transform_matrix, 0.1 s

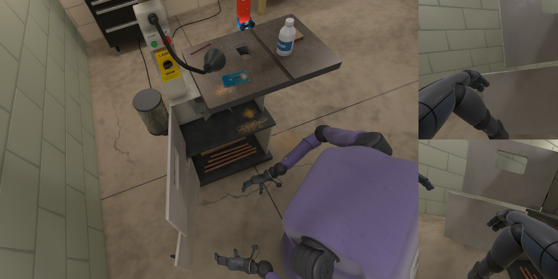R 547 31 427, 0 60 -80, 81 48 35, 83, tips 17 -11 104, 26 91 107, 7 91 107. L 469 377 458, 67 -10 -74, -51 -78 -36, 83, tips 17 11 104, 26 -92 107, 7 -92 107. Camera 340 440 1707, 41 -35 -84, -77 -62 -11
right matrix: -0.591 0.806 -0.004 0.547 0.646 0.477 0.596 0.031 0.482 0.350 -0.803 0.427; gripper: 0.083; thumb: 0.017 -0.011 0.104; index: 0.026 0.091 0.107; middle: 0.007 0.091 0.107
left matrix: 0.544 -0.509 0.667 0.469 -0.614 -0.784 -0.097 0.377 0.572 -0.356 -0.738 0.458; gripper: 0.083; thumb: 0.017 0.011 0.104; index: 0.026 -0.092 0.107; middle: 0.007 -0.092 0.107

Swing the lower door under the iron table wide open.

done
